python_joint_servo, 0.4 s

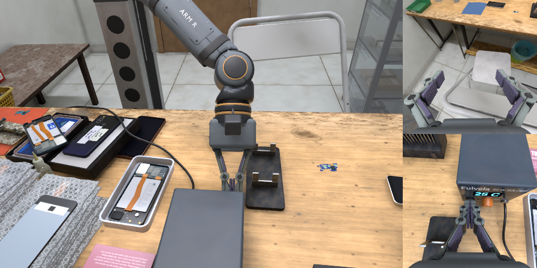R joints -3 37 46 -8 -42 -83, 292 -694 35, 2 -67 -74, -100 -3 0, 0. L joints 8 2 84 48 -69 103, 556 72 206, 39 -68 -63, -90 -41 -11, 106. Torso joints 832. Camera 313 -1028 445, -15 78 -61, 99 14 -7
right.servo_j([-0.060, 0.641, 0.802, -0.138, -0.737, -1.457])
right.gripper.move(0.000)
left.servo_j([0.144, 0.029, 1.472, 0.840, -1.206, 1.805])
left.gripper.move(0.106)
torso.move(0.832)

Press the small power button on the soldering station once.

right.servo_j([-0.035, 0.644, 0.758, -0.137, -0.712, -1.470])
left.servo_j([0.144, 0.026, 1.473, 0.836, -1.206, 1.806])
